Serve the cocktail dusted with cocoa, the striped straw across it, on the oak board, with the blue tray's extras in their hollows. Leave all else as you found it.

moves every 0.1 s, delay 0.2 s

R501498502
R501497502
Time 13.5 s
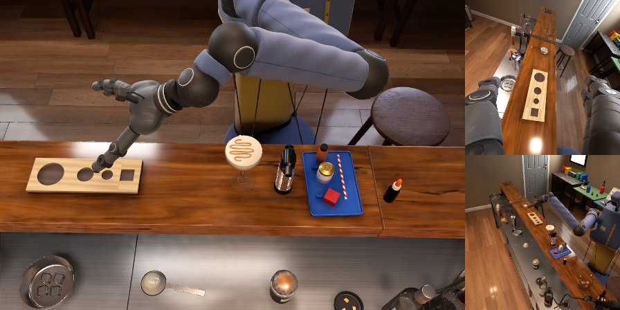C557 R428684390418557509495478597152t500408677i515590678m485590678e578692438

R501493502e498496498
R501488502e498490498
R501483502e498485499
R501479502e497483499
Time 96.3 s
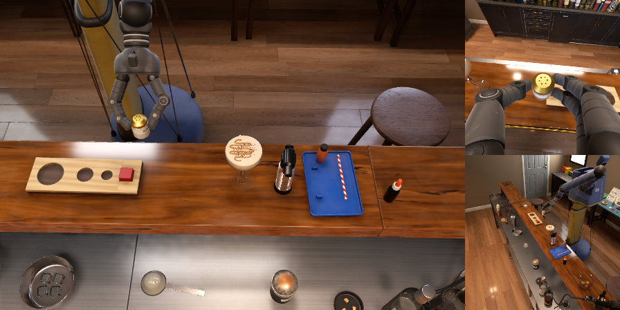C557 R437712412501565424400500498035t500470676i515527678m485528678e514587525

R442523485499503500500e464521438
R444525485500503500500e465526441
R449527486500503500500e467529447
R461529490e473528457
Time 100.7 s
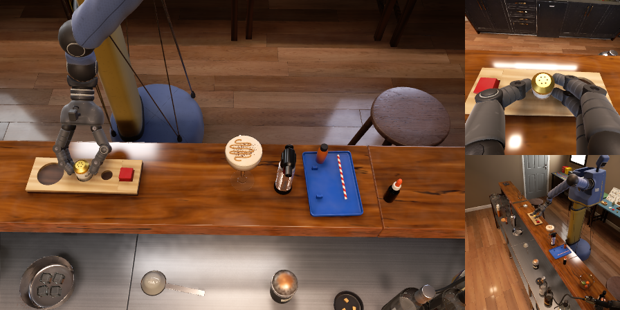C557 R397747402496566425400500505036t500469677i515528679m485529678e481609473

Rt500495500i500506500m500505500
Rt500496500m500503500
hold
hold
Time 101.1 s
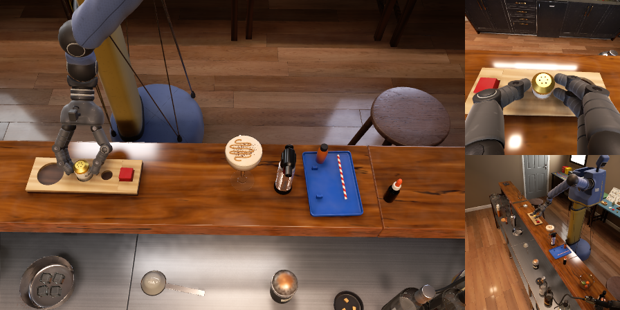C557 R397747402496566425400500505045t500465677i515533679m485534678e481609473

hold
hold
hold
R499491501
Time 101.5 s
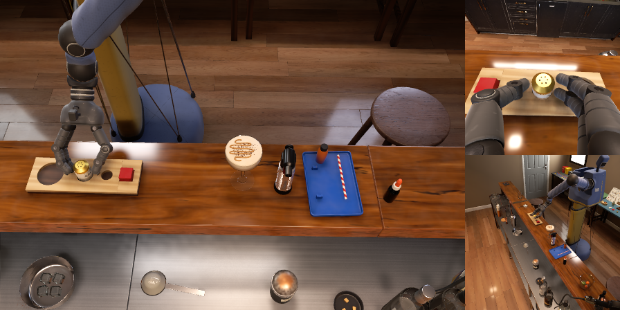C557 R397747402496566425400500505048t500464677i515535679m485534678e481609473

R499482501499500499500
R501476502e504488509
R504474503500499500500
R510471503499497500500
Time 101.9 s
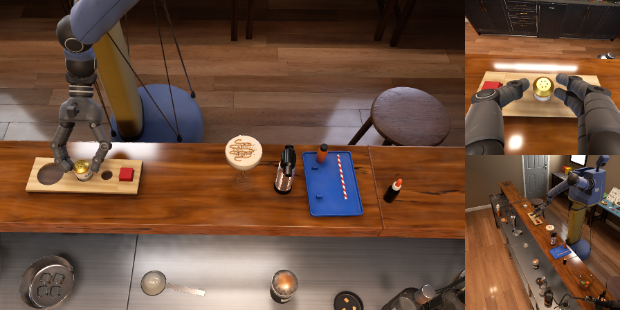C557 R397742401497565424400500505048t500464677i515535679m485534678e482608475

R518470504499496500500t500501500i500498500
R532470505498493500500t500505499i500496499m500497500
R545471508498491499500t500501500i500499500m500499500e516477529
R553474511498491499500t500501500i500499500m500499500e519477534
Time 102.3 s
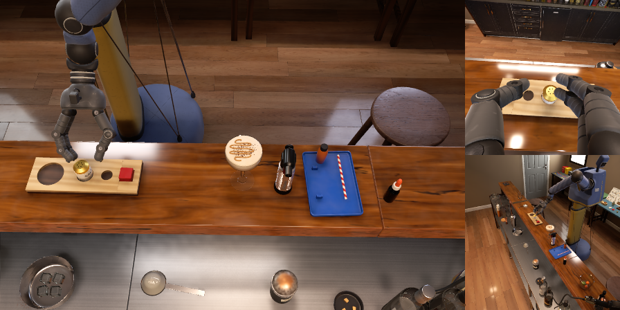C557 R404730402500564423400500500047t500464677i515534679m485534678e486600482

R556478512498491500500e524481538
R558483514498492500500e528487540
R559486514499493499500e531492543
R559488515499494499500e533497546
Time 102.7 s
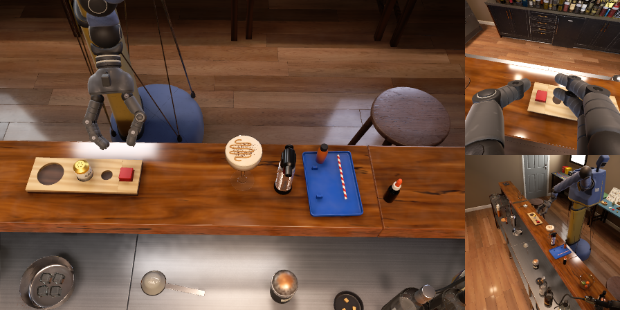C557 R428720406510562422401500487044t500466677i515532678m485533678e496589498

R559490516500494499500e533500548
R559491517500495500500e533504551
R559492517500495500500e533507553
R559493518500495499500e531510552
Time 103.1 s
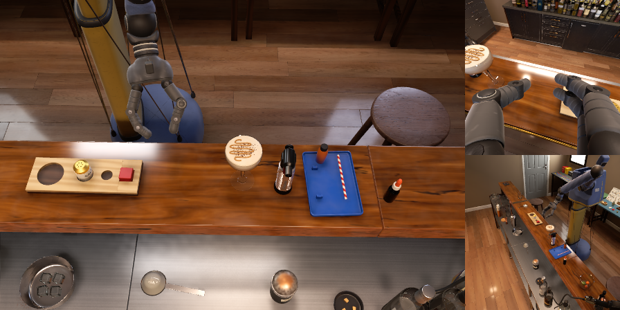C557 R455715412517561423402500478044t500466677i515532678m485533678e510586519

R559494517500495500500e528512552
R560495516500495500500e526513551
R560496516500495500500e523515548
R560498515500495499500e520516545
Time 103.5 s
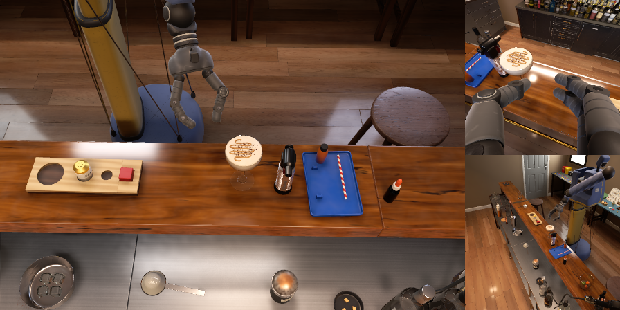C557 R482713419523561424404500471044t500466677i515532678m485533678e523589543

R560499515500495499500e516517540
R560501513500494500500e514517535
R560503511500493500500e513518528
R560507508499492499500e513520521
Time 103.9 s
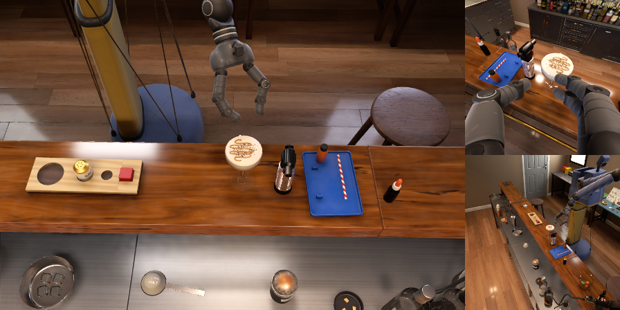C557 R509713424529561426407500464044t500466677i515532678m485533678e532594564

R560511506499492499500e511521512
R557516502499491499500e511523502
R554520499499491499500e512526494
R543523495499492499500e512527488
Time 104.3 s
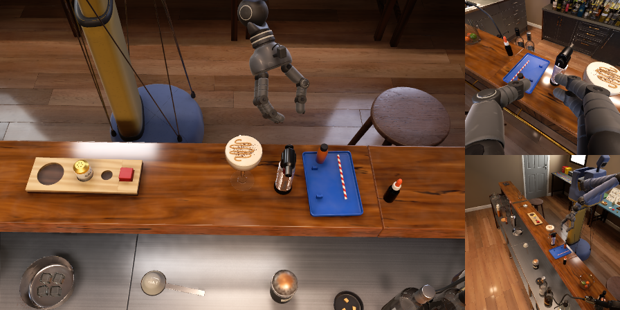C557 R536717426537560429411500454044t500466677i515532678m485533678e537601575

R531523492500494499500e511528484
R517519491e508523484
R507513493e505516487
R501505497e503510491
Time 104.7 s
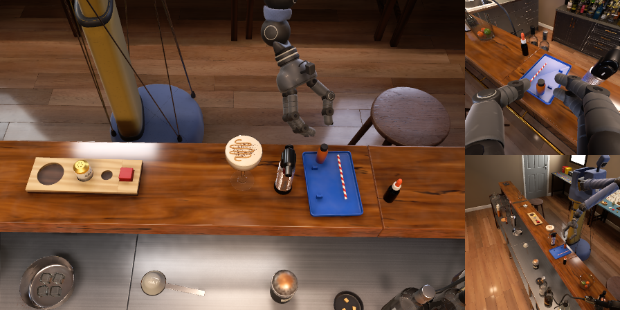C557 R554728423544559433416500446044t500466677i515532678m485533678e541611572

Re502506494
hold
hold
hold
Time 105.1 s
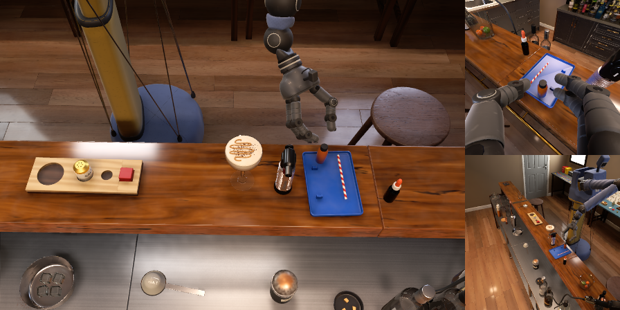C557 R556731422544559433416501445044t500466677i515532678m485533678e542614570

hold
hold
R498497500
hold
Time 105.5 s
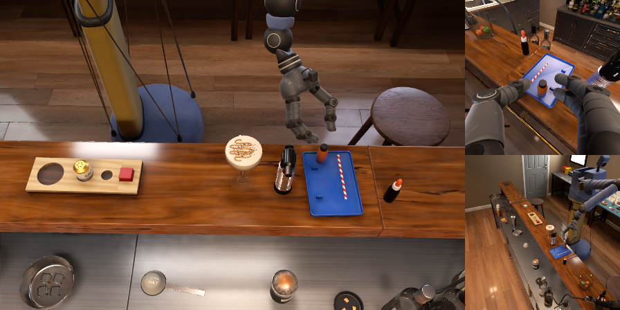C557 R556731422544559433416501445044t500466677i515532678m485533678e542614570

hold
hold
hold
hold
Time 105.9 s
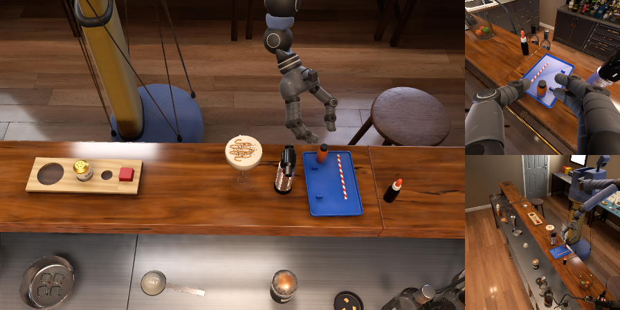C557 R555730421544559433416501445044t500466677i515532678m485533678e542614569

hold
hold
hold
R499497502
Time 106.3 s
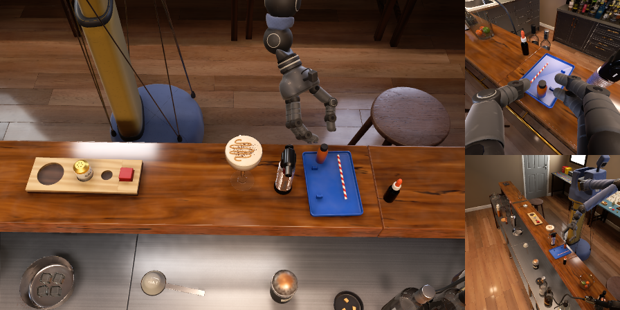C557 R556730421544559433416501445044t500466677i515532678m485533678e542614569

hold
hold
hold
R501504497499500500500
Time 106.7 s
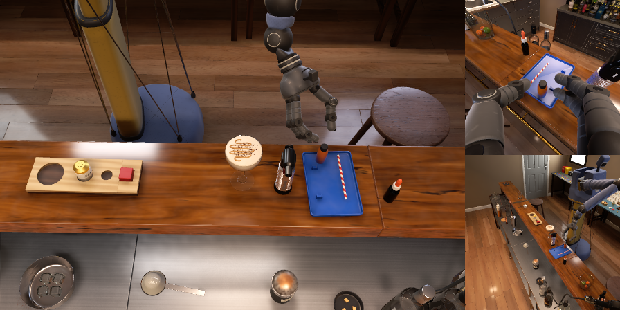C557 R556730422544559433416501445044t500466677i515532678m485533678e542614570

R504511493
R505518491e506521487
R505521491e505521484
R504521494e505521486
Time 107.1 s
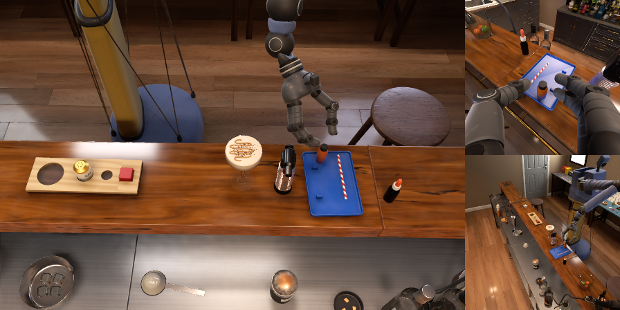C557 R557734419544559432416500445044t500466677i515532678m485533678e543617569

R500520498e505521490
R499516501e505520493
R499512502e504516494
R499506501
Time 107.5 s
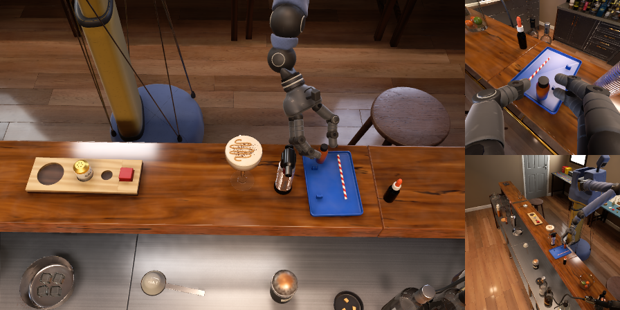C557 R559744417544559432416500446044t500466677i515532678m485533678e545624564

R498501501
hold
Rt500505500i500495500m500496500
Ri500494500m500495500
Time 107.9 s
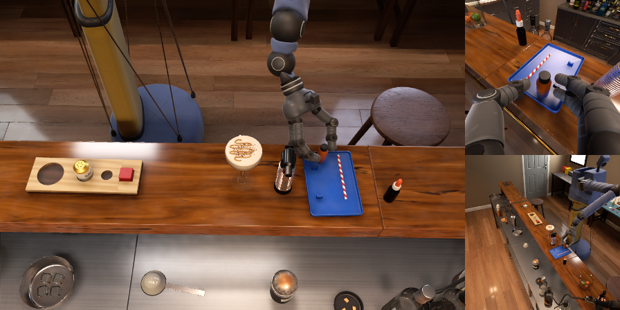C557 R559747417544558432416500445044t500466677i515532678m485533678e546628564

Rt500505500i500494500m500495500
Rt500505500i500494500m500495500
Rt500505500i500494500m500495500
Rt500505500i500494500m500495500
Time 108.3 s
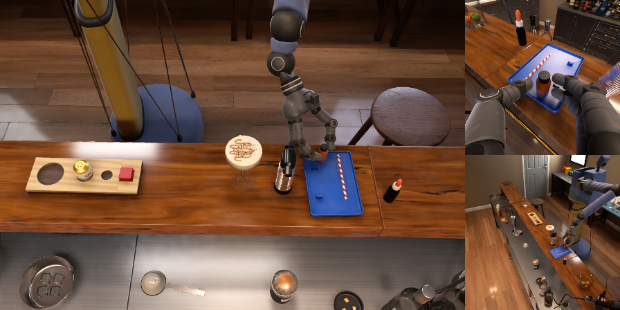C557 R559747417544559432416500445034t500471677i515527678m485528678e546628564

Rt500505500i500494500m500495500
Rt500505500i500494500m500495500
Rt500500499i500499499m500495500
Rt500502499i500497499m500499500
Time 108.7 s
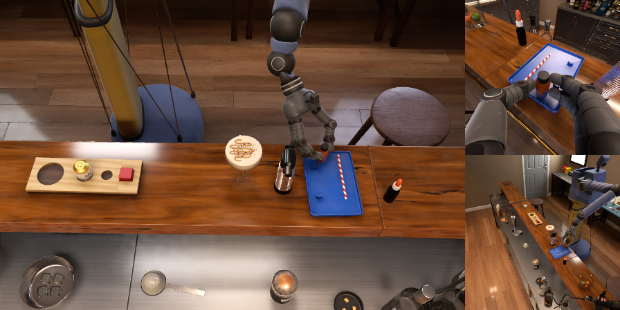C557 R559747417544559432416500445023t500476677i515521679m485522678e546628564

Rt500506498i500494498m500498499
Rt500511497i500492498m500496498
Rt500512496i500491497m500493497
hold
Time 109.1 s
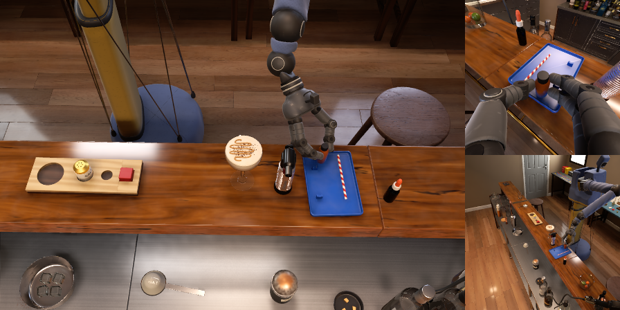C557 R559747417544559432416500445022t500476677i515520679m485521678e546628564

Ri500490497
hold
hold
R498490501500499501500
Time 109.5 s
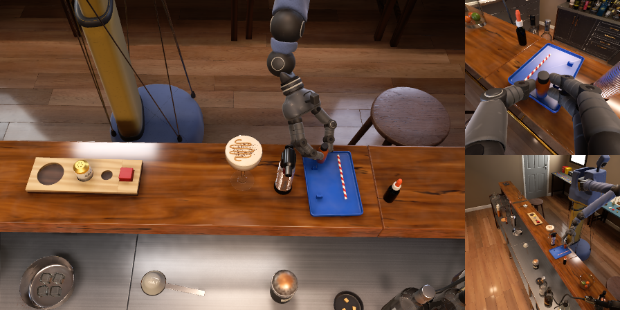C557 R559747417544559432416500445021t500477677i515520679m485521678e546628564

R497481501500500501500
R493472503500502500500e496484505
R486467506500505500500e494478509
R473466511500510500500e494478518
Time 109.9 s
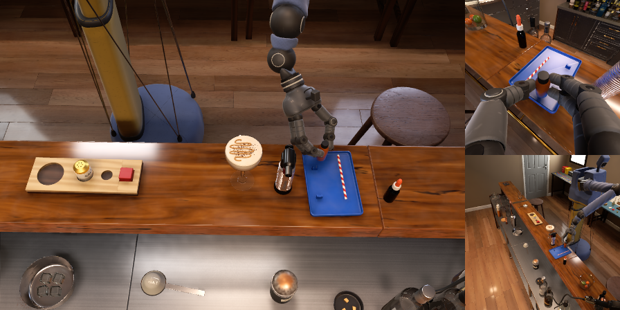C557 R558742417544559432416499446021t500477677i515520679m485521678e545626565

R460470515500514500500e496483525
R450474516500517500500e497487527
R444478514500519500500e497490524
R441482511500519500500e498494520
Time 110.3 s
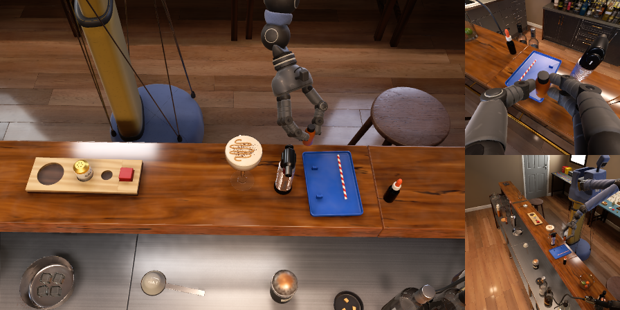C557 R545729422532559426409500460021t500477677i515520679m485521678e543614573

R439484508500519501500e498496513
R437486504500517501500e498496504
R437487500499516501500e498497494
R436490496500515500500
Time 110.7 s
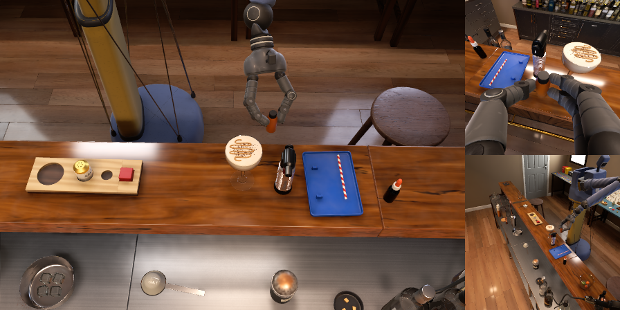C557 R519722426512559420401500485021t500477677i515520679m485521678e541609582

R436492492500514500500e501501480
R437494489500514501500e501504474
R437496487500514501500e501506470
R439498486499515500500e501508467
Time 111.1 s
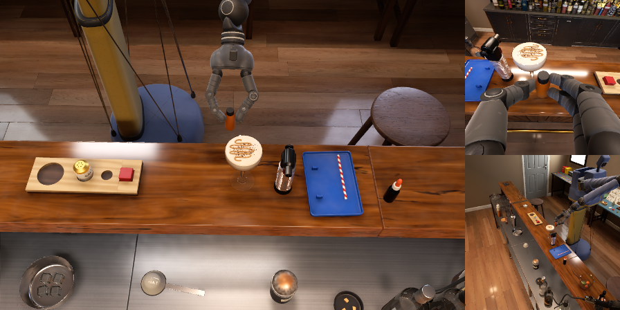C557 R492719424495560420400500506021t500477677i515520679m485521678e539606577

R439501484499516500500e501511463
R439502483500517501500e500513459
R439504481500518501500e499516457
R440506480500519500500e498518454
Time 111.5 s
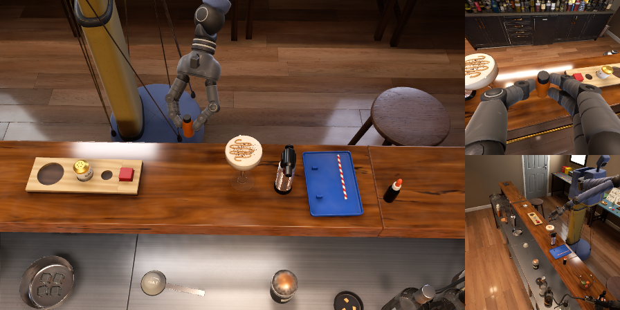C557 R465719418477559423404500528021t500477677i515520679m485521678e539607563

R441508480500519500500e496519452
R442509480499520500500e493520450
R443512480499520500500e490521448
R446514480500519500500e488522447
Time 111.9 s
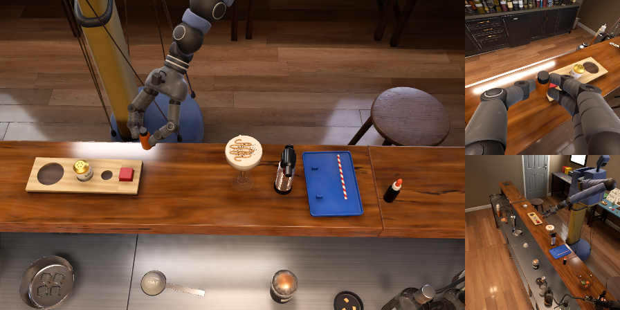C557 R439723410457560432416499553021t500477677i515520679m485521678e536612544

R452517483500517501500e487522451
R465522488500512501500
R478525493500507500500
R489521498499504500500
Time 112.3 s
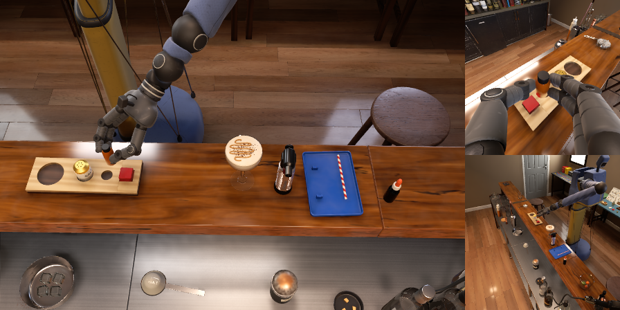C557 R417730402440559446433499574021t500477677i515520679m485521678e531620523

R496516501
R499508502
hold
hold
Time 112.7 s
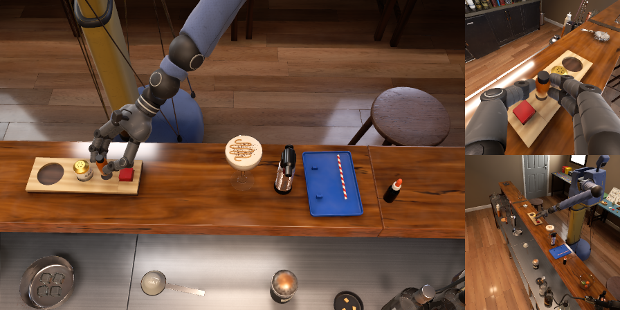C557 R413739401437559449437499578021t500477677i515520679m485521678e529627515

hold
hold
hold
hold
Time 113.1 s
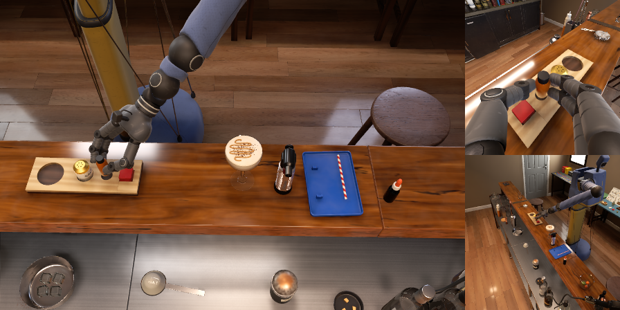C557 R413740401437559449437499577021t500477677i515520679m485521678e529628514

R499499501
R499499501
hold
hold
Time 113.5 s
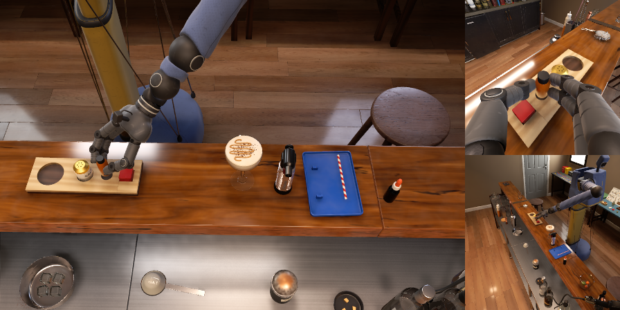C557 R413740401437559449437499577021t500477677i515520679m485521678e529628514

hold
hold
hold
R498499501
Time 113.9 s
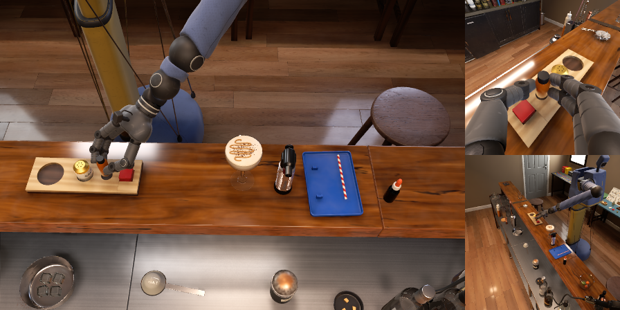C557 R414740401437559449437499577021t500477677i515520679m485521678e529628514

R498501500500500499500
R497503500
R497504500
R497503501
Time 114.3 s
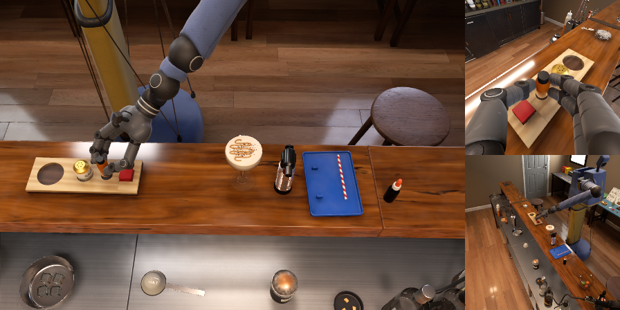C557 R413740401438559449437500577021t500477677i515520679m485521678e529628514

R498502501
R498502501
R499502501
R499502501
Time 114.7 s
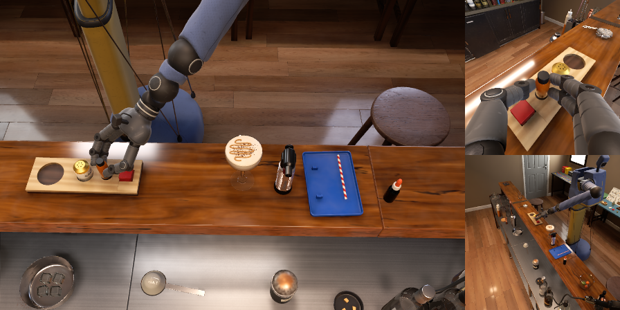C557 R413742400438559449437500577021t500477677i515520679m485521678e529629513

R499502501
R498502501
R498502501
R498501501
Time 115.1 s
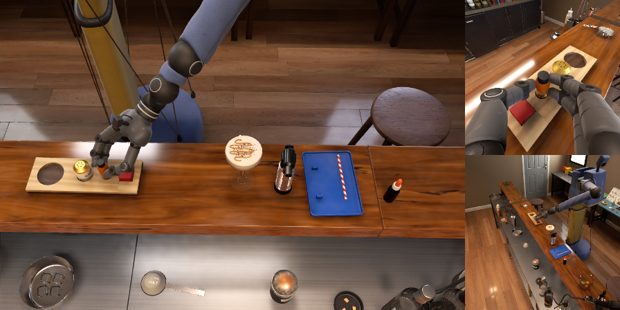C557 R413744400438559449437500577021t500477677i515520679m485521678e529631512

R499500501
hold
hold
hold
